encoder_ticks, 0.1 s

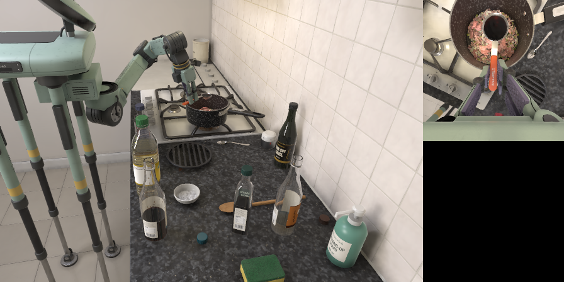R joints -58 113 51 122 -114 -110 80, 581 -30 1086, 26 14 -95, 47 -88 0, 14. Torso joints 617. Base. Camera 382 -1171 1581, 21 83 -52, 97 -23 3
1383,3334,2634,3432,755,792,2960,14,617,0,0,2048

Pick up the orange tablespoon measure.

1383,3335,2634,3432,755,792,2959,10,617,0,0,2048
